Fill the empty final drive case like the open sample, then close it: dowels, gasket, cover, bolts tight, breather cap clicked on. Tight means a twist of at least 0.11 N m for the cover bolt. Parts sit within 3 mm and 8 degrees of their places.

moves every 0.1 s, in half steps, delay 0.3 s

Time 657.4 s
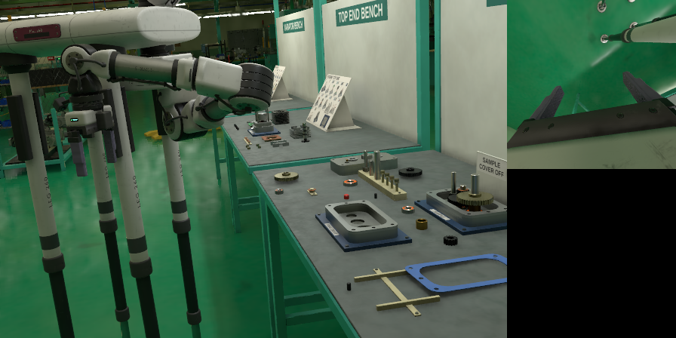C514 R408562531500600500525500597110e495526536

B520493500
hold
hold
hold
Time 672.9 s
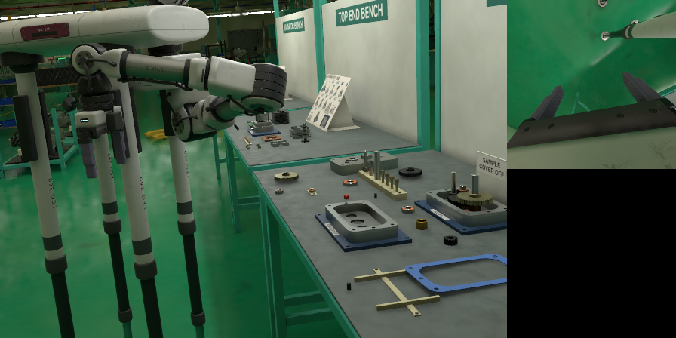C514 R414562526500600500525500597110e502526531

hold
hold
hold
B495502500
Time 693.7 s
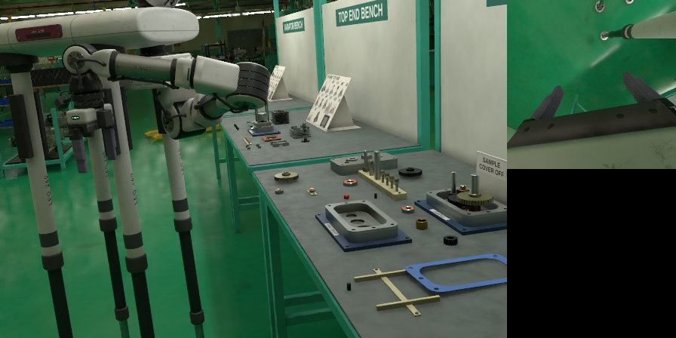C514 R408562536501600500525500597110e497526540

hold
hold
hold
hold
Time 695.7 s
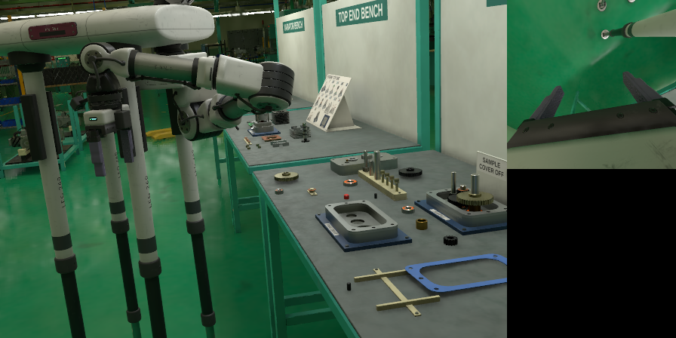C514 R419562527500600500525500597110e506526533

B496500500
B484501500
B472501500
B469501500
B479501500
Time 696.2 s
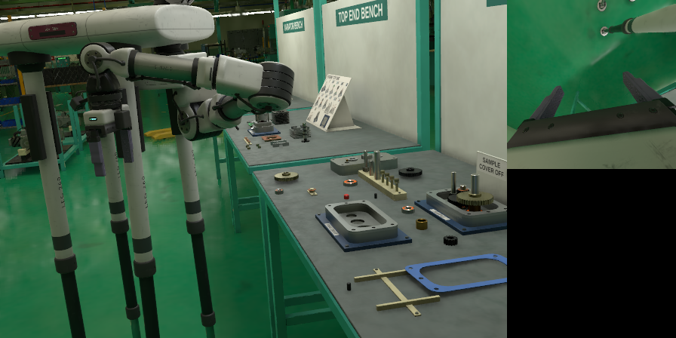C514 R419562527500600500525500597110e505526533

hold
hold
hold
hold
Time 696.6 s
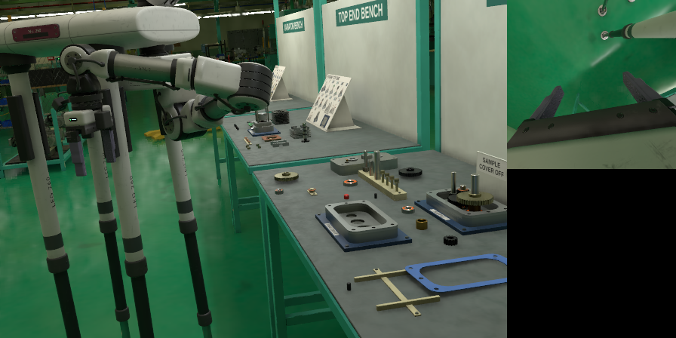C514 R407562531501600500525500597110e495526536

hold
hold
B501500500
B508497500
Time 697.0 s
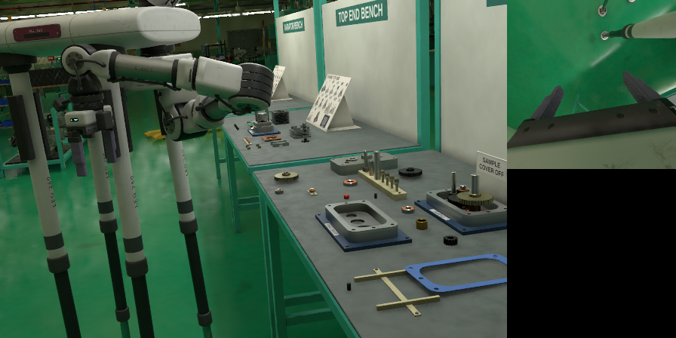C514 R408562531500600500525500597110e495526536

B519494500
B524492500
B518494500
hold
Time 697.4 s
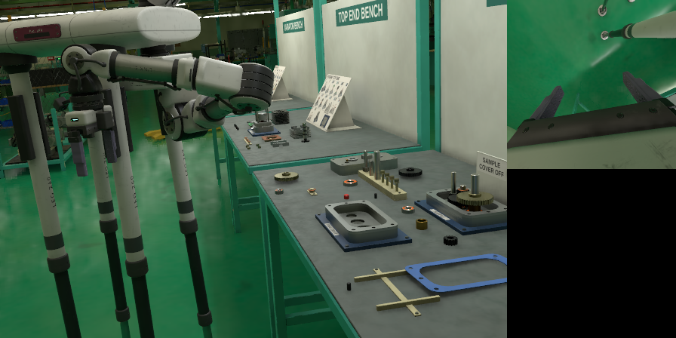C514 R409562530501600500525500597110e496526536

hold
hold
hold
hold
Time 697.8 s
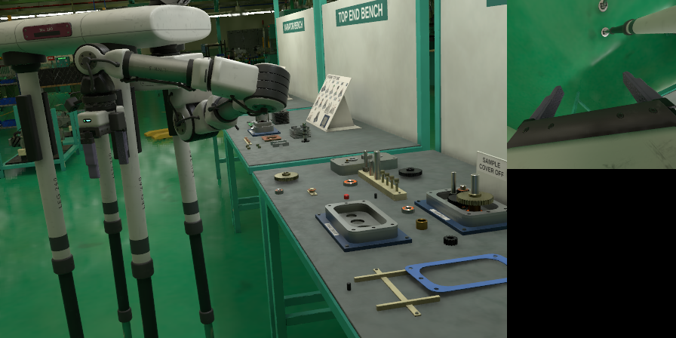C514 R416562526500600500525500597110e503526532

hold
hold
hold
B499500500
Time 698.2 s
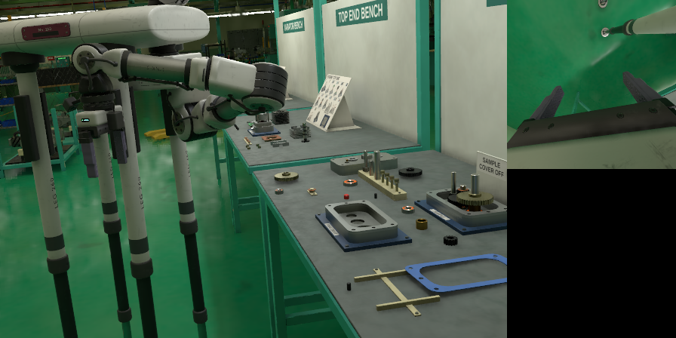C514 R415562526500600500525500597110e502526532

B492504500
B482509500
B476512500
B481509500
hold
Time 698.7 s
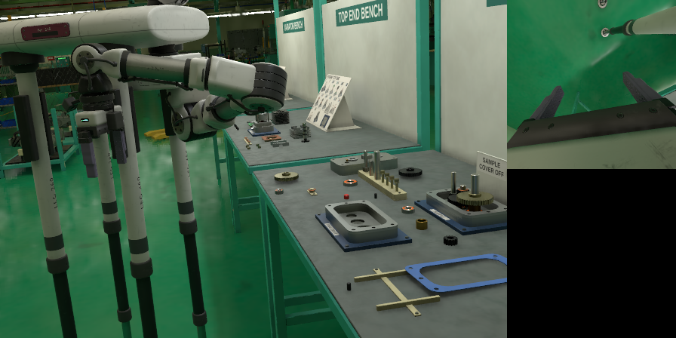C514 R414562527500600500525500597110e501526532

hold
hold
hold
hold
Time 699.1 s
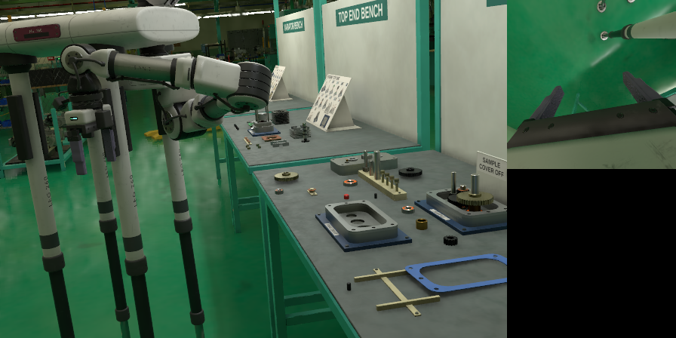C514 R407562533501600500525500597110e495526538

hold
hold
hold
hold
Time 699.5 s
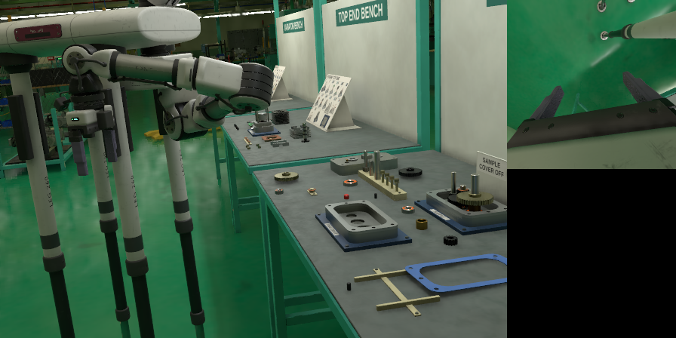C514 R408562532500600500525500597110e495526538

B507497500
B517492500
B523489500
B519491500
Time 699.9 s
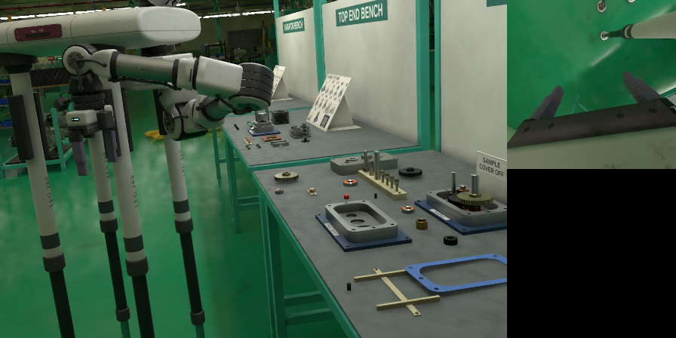C514 R408562532500600500525500597110e495526538

hold
hold
hold
hold
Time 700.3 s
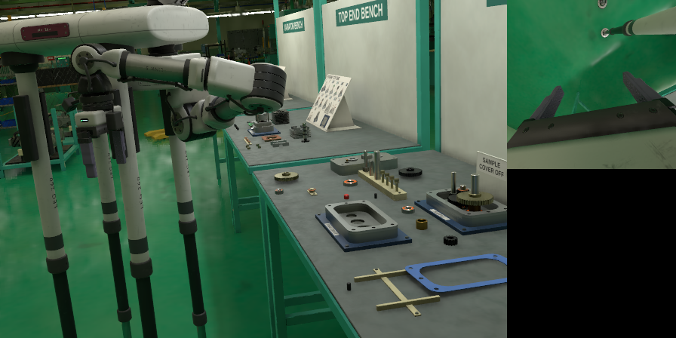C514 R416562526500600500525500597110e503526532

hold
hold
hold
hold
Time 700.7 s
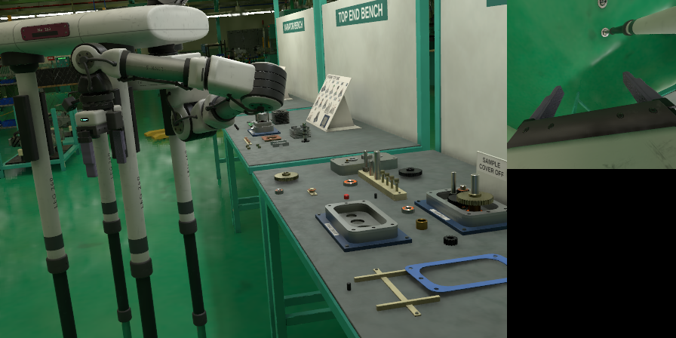C514 R415562526500600500525500597110e502526532

hold
B494502500
B483505500
B475507500
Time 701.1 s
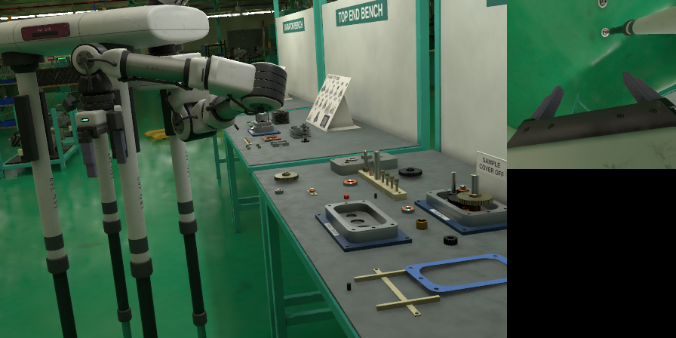C514 R415562526500600500525500597110e502526532

B478506500
hold
hold
hold
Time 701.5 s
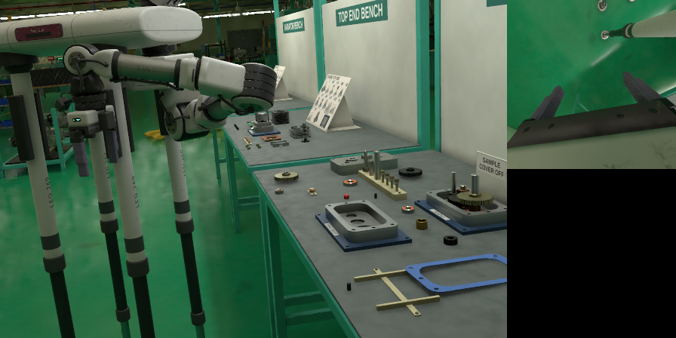C514 R407562531501600500525500597110e495526536

hold
hold
hold
hold
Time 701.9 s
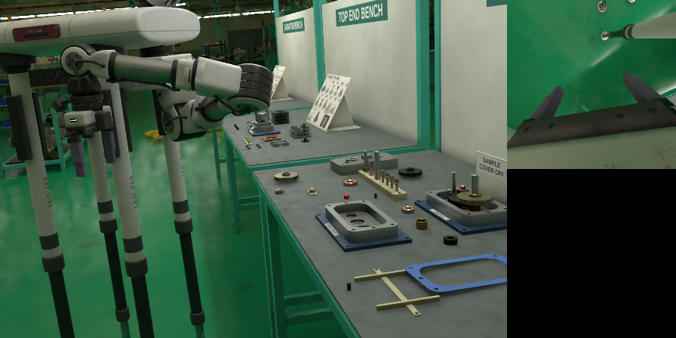C514 R407562531500600500525500597110e494526537

hold
hold
B505498500
B515494500
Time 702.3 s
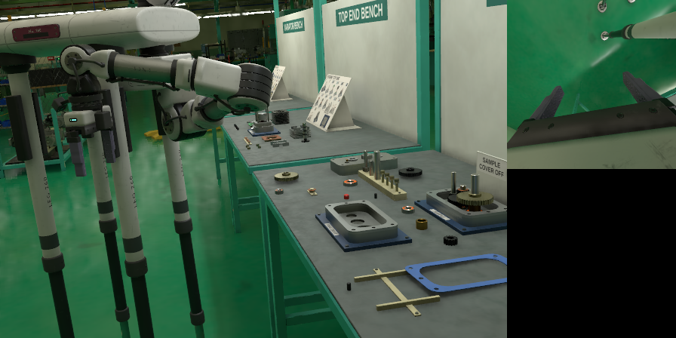C514 R407562531500600500525500597110e495526537

B522492500
B520493500
hold
hold
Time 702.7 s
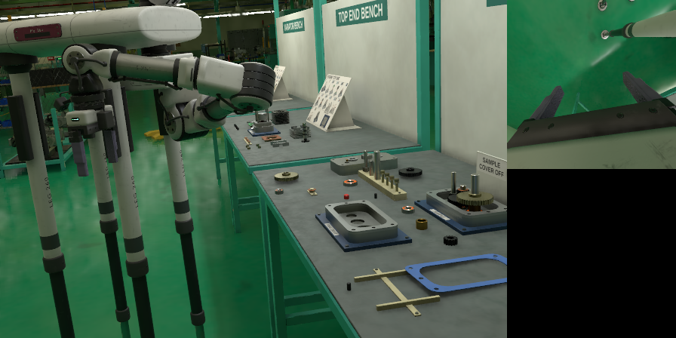C514 R412562528500600500525500597110e499526533

hold
hold
hold
hold
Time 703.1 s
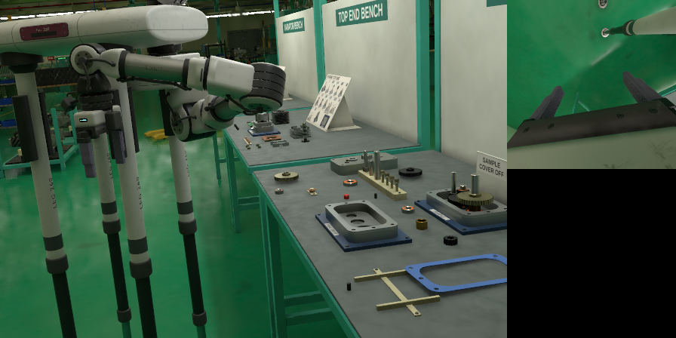C514 R414562527500600500525500597110e501526532

hold
B498501500
B491505500
B483509500
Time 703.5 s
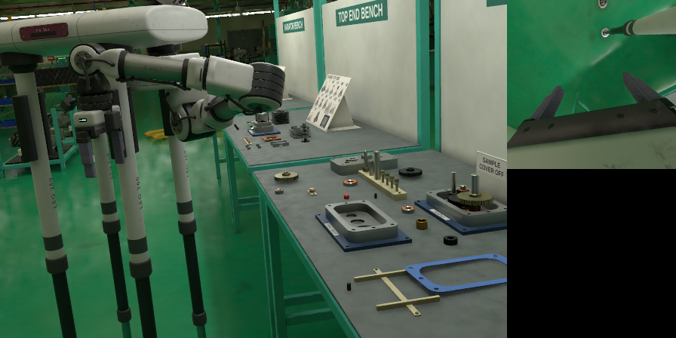C514 R414562526500600500525500597110e501526532

B480510500
hold
hold
hold
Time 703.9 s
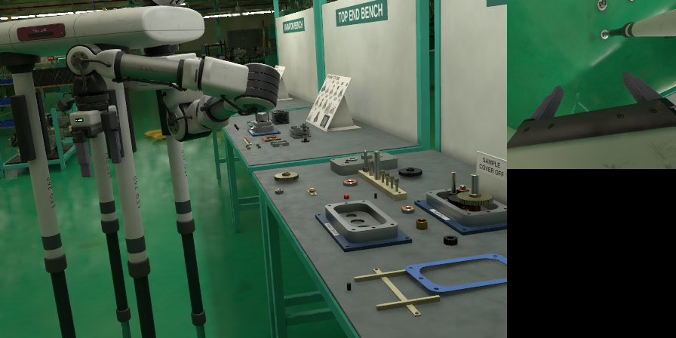C514 R409562531500600500525500597110e496526536

hold
hold
hold
hold
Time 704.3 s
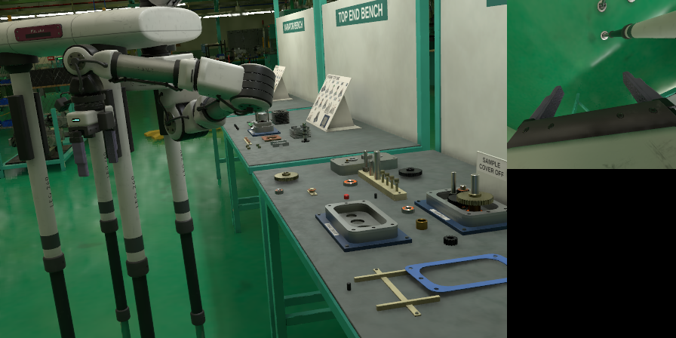C514 R409562531500600500525500597110e496526537

hold
hold
B503498500
B511494500
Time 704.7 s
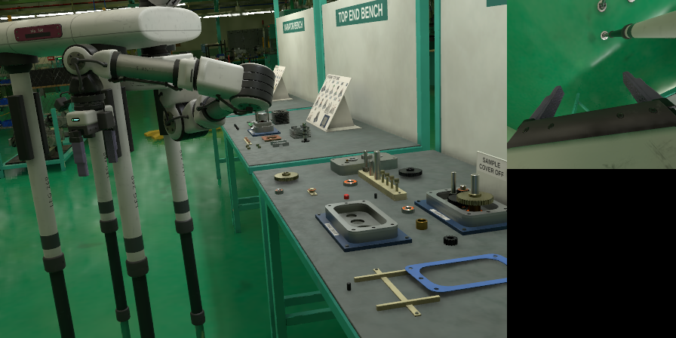C514 R409562531500600500525500597110e496526537

B519489500
B520489500
B511493500
hold
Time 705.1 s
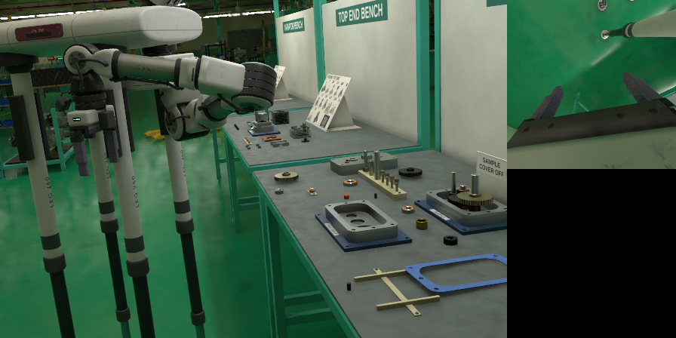C514 R411562529501600500525500597110e497526535

hold
hold
hold
hold
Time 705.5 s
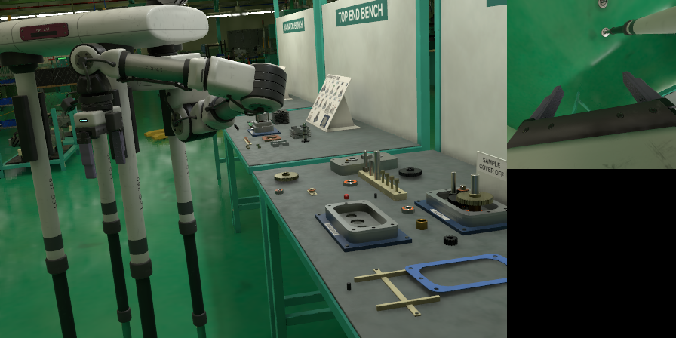C514 R414562526500600500525500597110e501526531

hold
B499500500
B492503500
B483507500
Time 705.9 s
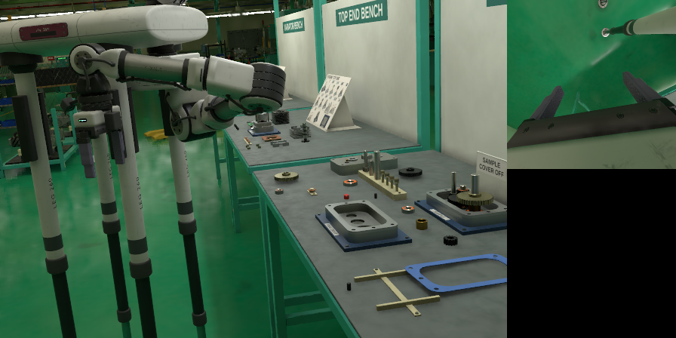C514 R414562525500600500525500597110e501526531

B478509500
B484507500
hold
hold
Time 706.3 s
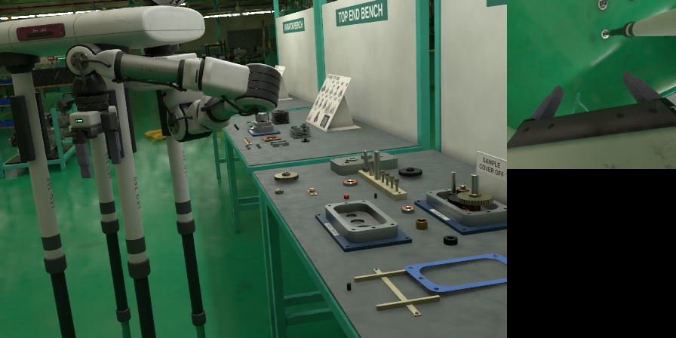C514 R410562528500600500525500597110e498526533

hold
hold
hold
hold
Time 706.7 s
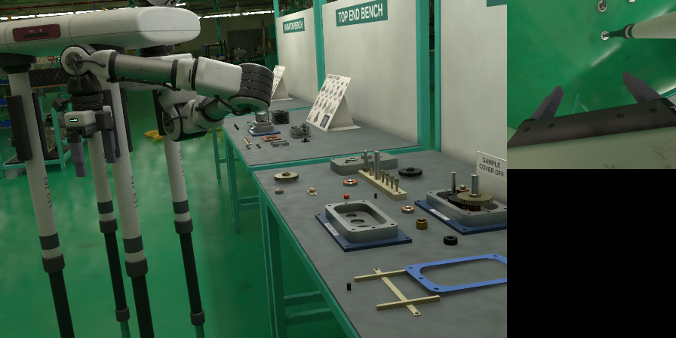C514 R408562530500600500525500597110e495526536

hold
B504498500
B514495500
B521492500
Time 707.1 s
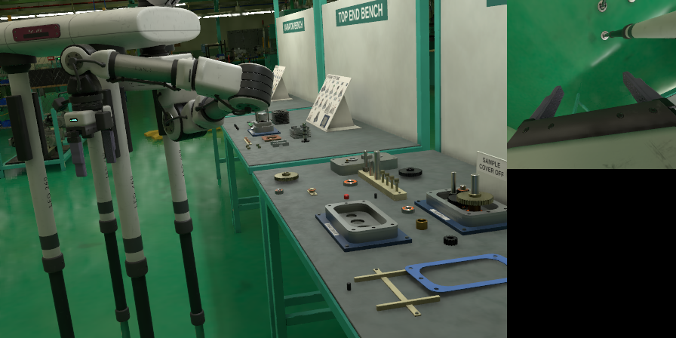C514 R408562530500600500525500597110e495526536

B519493500
hold
hold
hold
